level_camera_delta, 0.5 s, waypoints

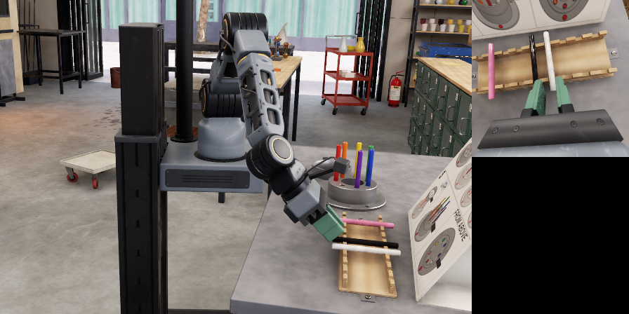R 204 418 956, 69 72 -13, -18 0 -98, 21. Base. Camera 1330, 1 28 96, 100 -3 0

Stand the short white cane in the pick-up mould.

R505532497500501499500 B500500500
